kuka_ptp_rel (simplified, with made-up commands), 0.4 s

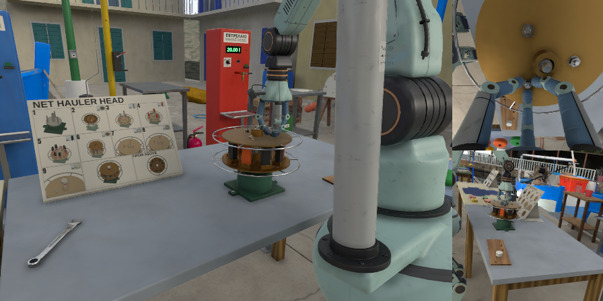R joints 9 5 125 2 42 20, 348 -58 190, -1 0 -100, 86 -51 -1, 16, tips 0 -16 147, 14 8 146, -14 8 146. Torso joints 275. Base. Camera -271 539 403, 78 -54 -31, -56 -83 2

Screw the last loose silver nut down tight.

GRIP(0.3)
SET_thumb({thumb_x 0.0, thumb_y 10.0, thumb_z -2.1})
SET_index({index_x -8.0, index_y -4.2, index_z -2.9})
SET_middle({middle_x 8.8, middle_y -4.3, middle_z -2.6})
